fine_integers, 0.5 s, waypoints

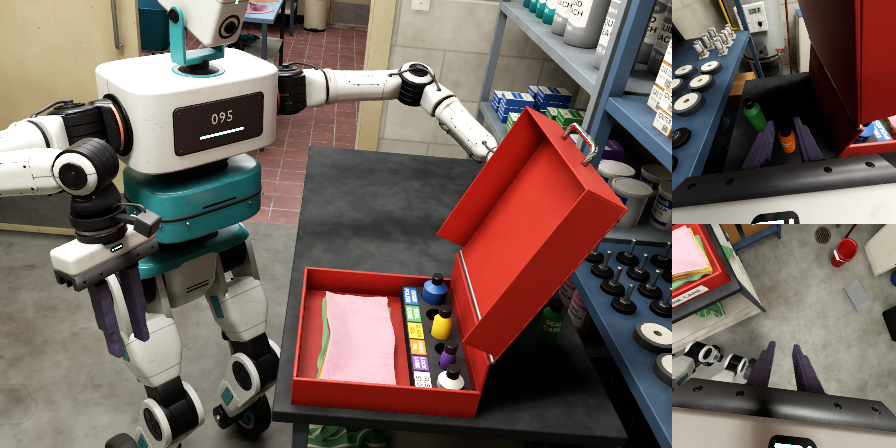R 434 -351 177, 17 3 -98, 21 -98 0, 32. L 634 357 96, 59 -54 -60, -68 -74 0, 36. Base. Camera 1078 -620 780, -60 62 -51, 68 73 9
43379,-35105,17682,-30971,-3324,-2768,3187,63381,35651,9634,23821,-9274,11892,3579,0,0,0

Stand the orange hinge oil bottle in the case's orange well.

43363,-35132,17711,-30969,-3325,-2768,3187,63528,35514,9634,23827,-9269,11914,2979,-6,6,0
